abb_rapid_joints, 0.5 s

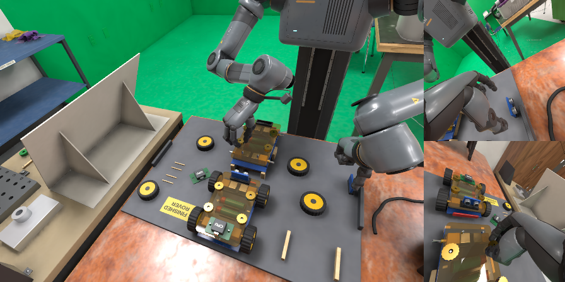R joints 31 29 -50 114 5 -107 86, 536 -91 83, 1 0 -100, 87 -50 1, 13, tips 20 31 123, 25 59 124, 6 61 125, -14 43 56. L joints 63 56 -63 85 116 -103 -113, 514 216 86, -2 -1 -100, 92 40 -3, 45, tips 17 -4 123, 27 -88 125, 6 -44 75, -13 -40 66. Torso joints 593. Camera 992 161 595, -56 -45 -69, -53 84 -12
T_ROB_R: MoveAbsJ [31.5,28.6,-49.8,113.9,5.4,-107.0,86.0], vmax, fine, tool0;
T_ROB_R: g_MoveTo 12.9;
T_ROB_R: Set_thumb [20.2,30.8,123.0];
T_ROB_R: Set_index [24.6,59.4,123.9];
T_ROB_R: Set_middle [5.6,61.1,125.1];
T_ROB_R: Set_ring [-13.6,43.0,56.4];
T_ROB_L: MoveAbsJ [63.4,55.5,-63.0,84.6,116.3,-102.9,-113.5], vmax, fine, tool0;
T_ROB_L: g_MoveTo 44.9;
T_ROB_L: Set_thumb [16.5,-4.1,123.4];
T_ROB_L: Set_index [27.3,-87.6,124.6];
T_ROB_L: Set_middle [5.6,-43.5,74.9];
T_ROB_L: Set_ring [-13.1,-40.3,66.2];
Set_torso [593.1];

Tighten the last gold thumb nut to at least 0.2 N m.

T_ROB_R: MoveAbsJ [31.5,28.5,-49.6,114.1,5.6,-107.3,85.8], vmax, fine, tool0;
T_ROB_R: g_MoveTo 21.6;
T_ROB_R: Set_thumb [20.4,25.6,123.3];
T_ROB_R: Set_index [24.8,64.6,124.3];
T_ROB_R: Set_middle [5.6,66.2,125.6];
T_ROB_R: Set_ring [-13.5,43.0,56.3];
T_ROB_L: g_MoveTo 44.5;
T_ROB_L: Set_thumb [16.6,-4.2,123.5];
T_ROB_L: Set_index [27.0,-87.8,124.6];
T_ROB_L: Set_middle [5.6,-43.5,75.0];
T_ROB_L: Set_ring [-13.2,-40.2,65.8];
